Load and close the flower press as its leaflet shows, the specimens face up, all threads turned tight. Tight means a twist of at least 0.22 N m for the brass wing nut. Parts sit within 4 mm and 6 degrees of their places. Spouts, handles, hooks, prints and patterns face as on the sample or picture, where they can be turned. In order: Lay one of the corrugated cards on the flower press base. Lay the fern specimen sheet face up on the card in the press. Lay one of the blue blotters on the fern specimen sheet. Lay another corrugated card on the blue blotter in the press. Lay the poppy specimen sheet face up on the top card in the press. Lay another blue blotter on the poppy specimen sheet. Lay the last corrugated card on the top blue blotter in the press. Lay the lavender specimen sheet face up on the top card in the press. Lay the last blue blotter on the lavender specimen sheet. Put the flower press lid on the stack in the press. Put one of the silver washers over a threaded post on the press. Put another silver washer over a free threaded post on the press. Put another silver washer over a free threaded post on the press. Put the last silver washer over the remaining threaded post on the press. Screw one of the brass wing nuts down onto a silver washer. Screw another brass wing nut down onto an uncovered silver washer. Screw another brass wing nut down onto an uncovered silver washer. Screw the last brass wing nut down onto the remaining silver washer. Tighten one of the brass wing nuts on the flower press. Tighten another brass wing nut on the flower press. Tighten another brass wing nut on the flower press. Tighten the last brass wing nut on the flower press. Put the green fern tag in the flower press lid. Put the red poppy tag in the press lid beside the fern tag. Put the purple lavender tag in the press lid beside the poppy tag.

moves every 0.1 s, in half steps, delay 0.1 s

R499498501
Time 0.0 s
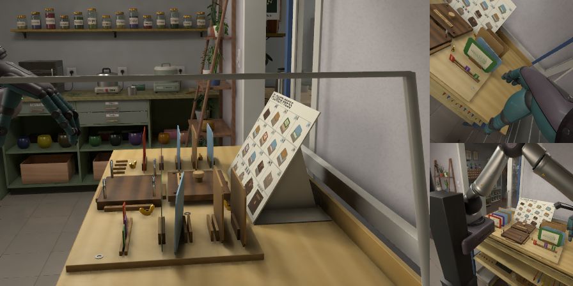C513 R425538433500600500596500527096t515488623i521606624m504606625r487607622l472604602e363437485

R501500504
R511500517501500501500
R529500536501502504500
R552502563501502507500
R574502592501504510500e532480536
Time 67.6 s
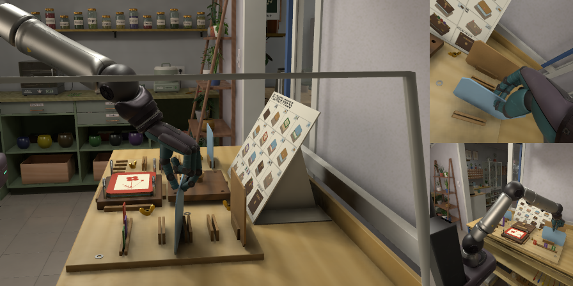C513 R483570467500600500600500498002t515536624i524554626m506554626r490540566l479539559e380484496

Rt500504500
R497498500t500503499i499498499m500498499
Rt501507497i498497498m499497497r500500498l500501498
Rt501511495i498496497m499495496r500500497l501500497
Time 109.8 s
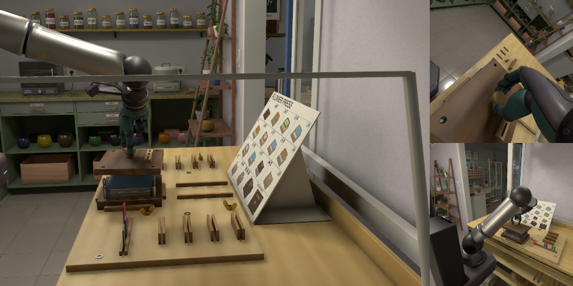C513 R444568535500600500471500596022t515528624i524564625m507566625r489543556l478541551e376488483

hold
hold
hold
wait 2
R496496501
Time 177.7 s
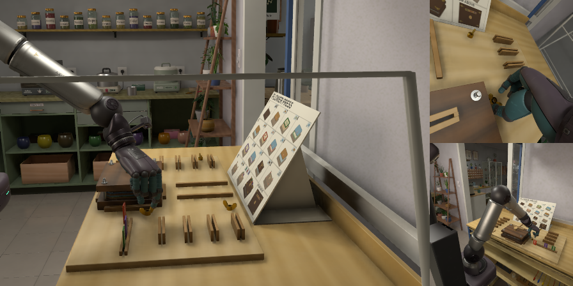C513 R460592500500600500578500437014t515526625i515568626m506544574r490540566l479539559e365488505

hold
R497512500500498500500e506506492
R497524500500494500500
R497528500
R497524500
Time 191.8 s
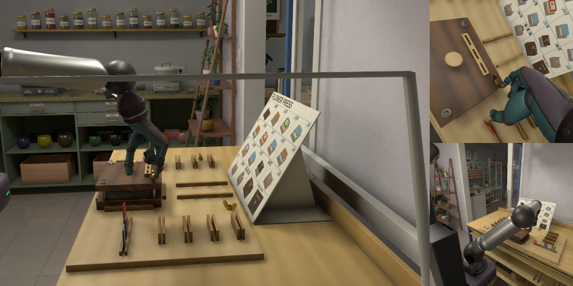C513 R455576507477596484580527554035t515514624i513585625m506544574r490540566l479539559e363505470

R468500536i502491500
R483498546i503492500
R503500550i503495500
R520500544
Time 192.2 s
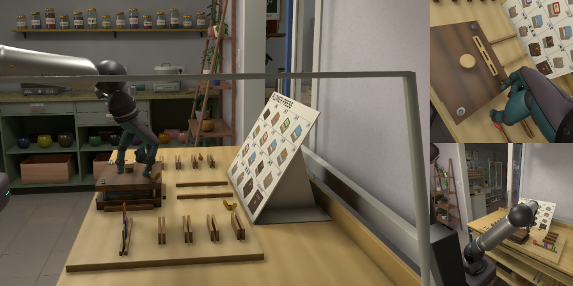C513 R451576512477596484580528554029t515514624i515575625m506544574r490540566l479539559e361503472

R535500531i501502501
R541500514i500505501
R544500497i499507501
R537500478i499508501
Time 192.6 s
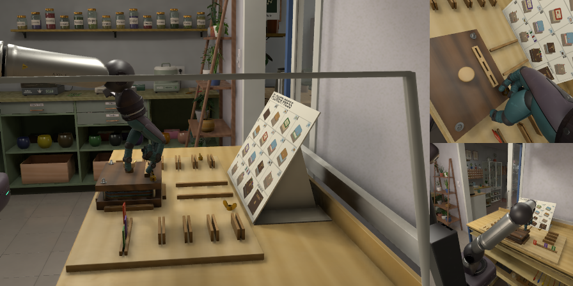C513 R456576516477596485579528554028t515515624i517572625m506544574r490540566l479539559e368505474

R526500464i499509500
R511500456i499507500
R493498455i498506500e486508480
R475498463e472500480
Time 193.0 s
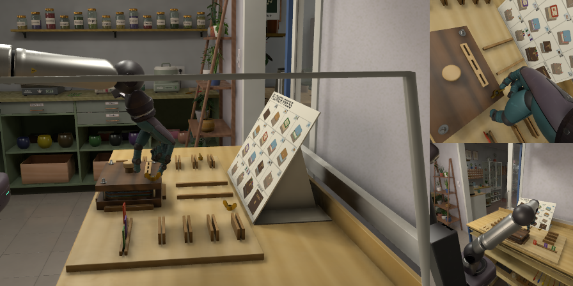C513 R461576511477596485579528554033t515515624i516582626m506544574r490540566l479539559e369507472

R462498475i498500500e464492485
R462500486i499497499e468490492
Ri500494499
R483492500i501491500
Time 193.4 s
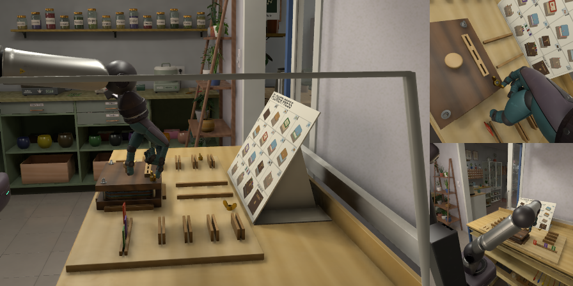C513 R456576507477596485579527554036t515514624i513587625m506544574r490540566l479539559e364506470

R490474501i501490500
R493468501i502489500
R494474503i502489500
Ri502492500
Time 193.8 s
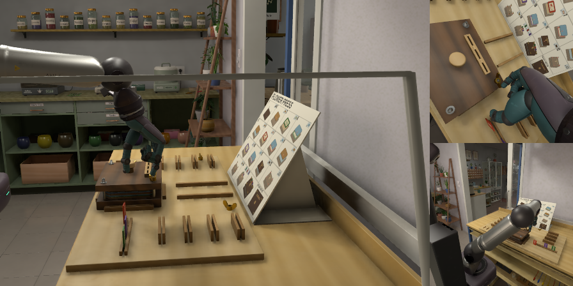C513 R455573507477596484580528554032t515514624i514580625m506544574r490540566l479539559e363505471

Ri500500501
Ri500504500
hold
R500498500t500506500i500495500
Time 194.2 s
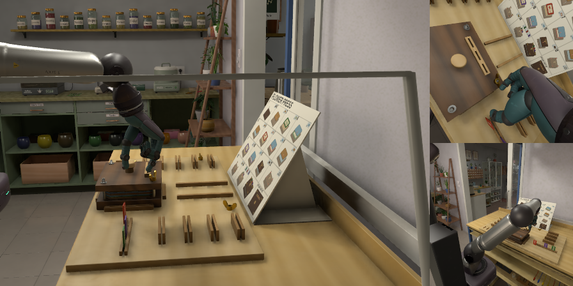C513 R455572507477596484579528554031t515515624i515578625m506544574r490540566l479539559e363505471

R511498500501502499500t500508500i500492500
R528500501502502496500t501512499i501489499m500500499r500500499l500500499
R557504501504504493500t500503500i500496500m500500501r500499500l501500500
R585508499506506489500t500503500i500497500m500500501r500499500
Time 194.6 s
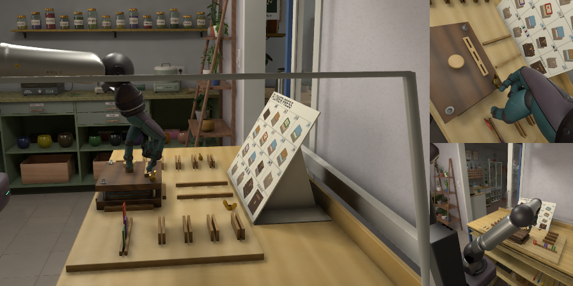C513 R458572507478596485580526554017t516524624i516569625m506544573r490540566l478539559e366506471

R610520497509508486500t500511498i501489498m500500499r500500499e578554498
R627530497510508482500t503529490i504472490m500500497r500500497l500500498e589566501
R636542497510508482500t500506499i500495499m499500500r500501500l499500500e593576505
R639552498509510480500t499489503i498512503m500500502l500500501e596580514
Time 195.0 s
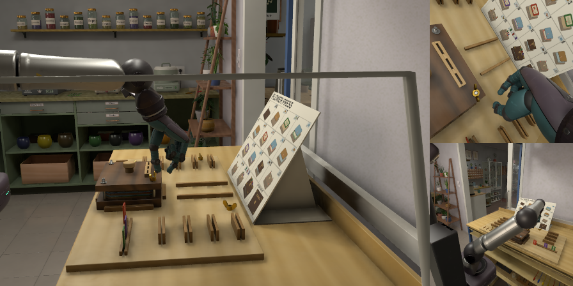C513 R476575507485598491584518552000t517541620i518552621m506544572r490540564l479539558e379516471

R637558496509510480500m500500502r500500502
R632560496509510480500t499491502r500500501
R613558497507508482500
R592552498506506486500
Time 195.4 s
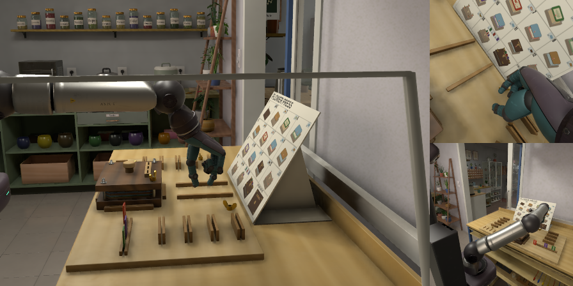C513 R499585507494600498588506548014t515526624i516567625m506544574r490540566l479539560e394529475

R562540499503504489500
R535528499
R516514499
hold
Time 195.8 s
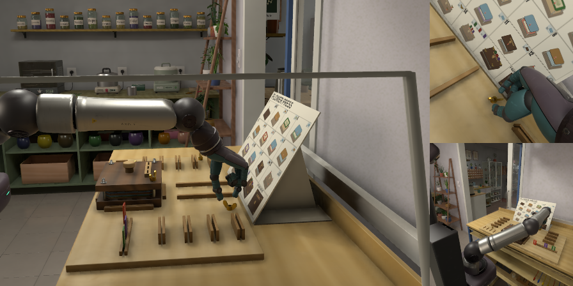C513 R510591507499600500589501546014t515526624i515568625m506544574r490540566l479539560e399536478

hold
R499500501
hold
hold
R497512500
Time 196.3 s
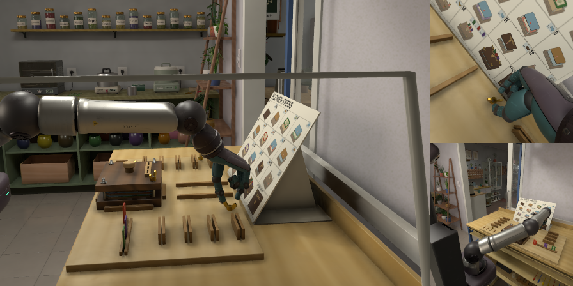C513 R510592507500600500589500546014t515526624i515568625m506544574r490540566l479539560e400536478

R496524501500502500500
R496530501
R497524500
R499514501
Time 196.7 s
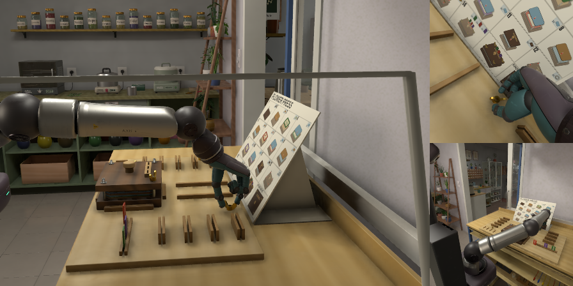C513 R510596507500600500589500545014t515526624i515568625m506544574r490540566l479539560e400537478

hold
hold
hold
R497498500500494500500t500506500i499496500
R497498500501488499500
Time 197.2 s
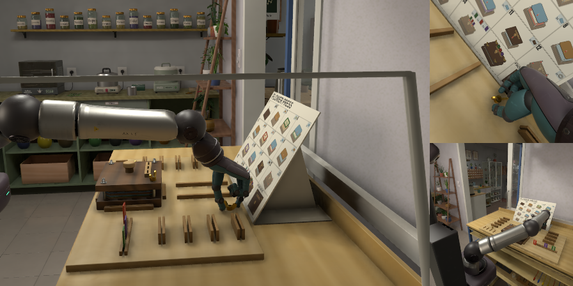C513 R510597507500600500589500545014t515526624i515568625m506544574r490540566l479539560e400537478

Rt500506500i500496500
Rt500505500i500495500
Rt500505500
Rt500505500i500495500
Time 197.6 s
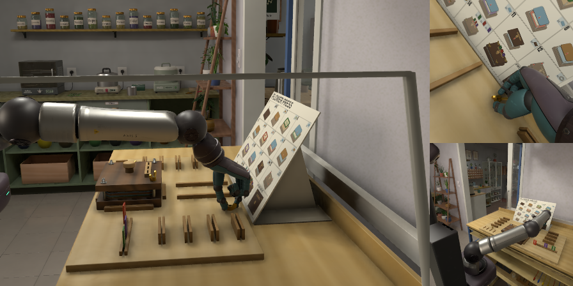C513 R510597507500600500587500549004t515533625i515562625m506544574r490540566l479539560e400539477

Rt500501499i500499499
Rt501506498i501493498m500500499r500500499l500500499
Rt501512496i502489496m500500497r500500497l500500497
Rt501515495i502487495l501500497
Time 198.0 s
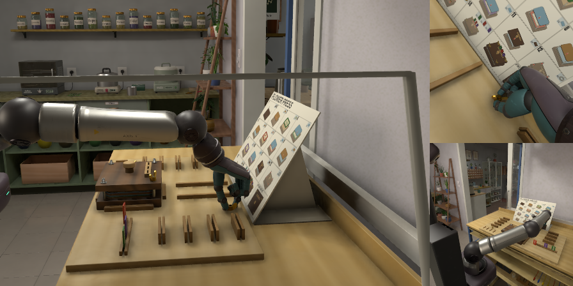C513 R510597507500600500587500549002t515534624i516560625m506544574r490540566l479539559e400539477

Rm500500497r500500497
Ri502487496m500500497r500500497l501501497
Rm500500497
Rt502513496m500500497r500500497l500500498
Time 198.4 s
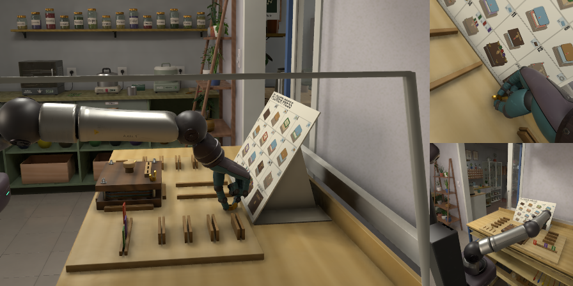C513 R510597507500600500587500549001t515536624i516560625m506544570r490540562l479539555e400539477

R497494500m500500497r500500497l500500498
R499488501
R491478508m500500497r500501498l500501498
R481466518500502500500
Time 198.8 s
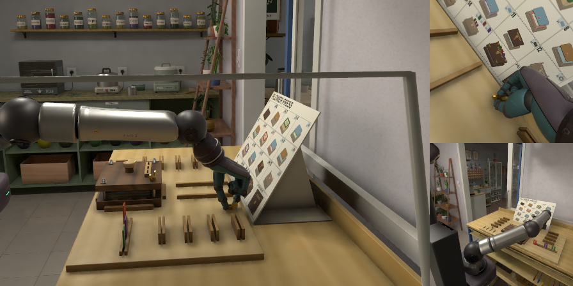C513 R510596507500600500587500549001t515535624i516560625m507544567r490540559l479540553e400538477

R462456536500506500500m500500497r499501498e473454492
R441448557500510500500e456430492
R420450579500514500500m500501498r500501499l500501499e443408499
R403452595500518500500e435390515
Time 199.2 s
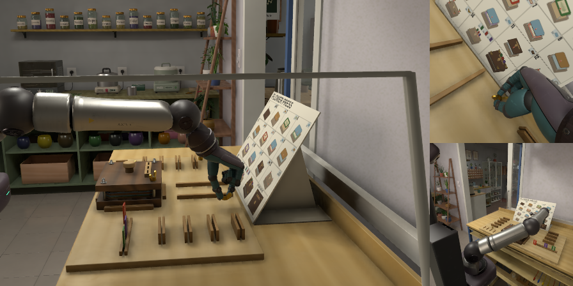C513 R504589513500600500589500546001t515535624i516560625m507544563r490541557l479541552e394528476

R393456605500518500500e430382531
R387458608500520500500r499501499e428382549
R386460609500520500500
R386462609500520500500
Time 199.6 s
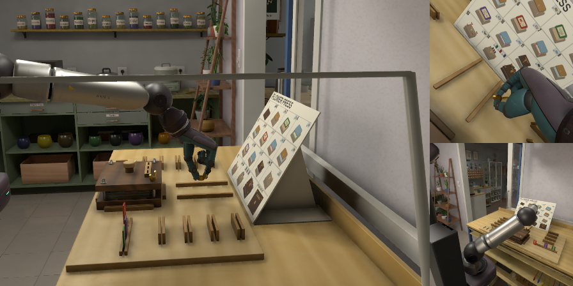C513 R487582530501600500593499537002t515535624i516560625m507545563r490542556l478541551e381508483

R387466608500520503500
R387470608500520503500
R397480598501518501500
R410488586500516500500e445446575
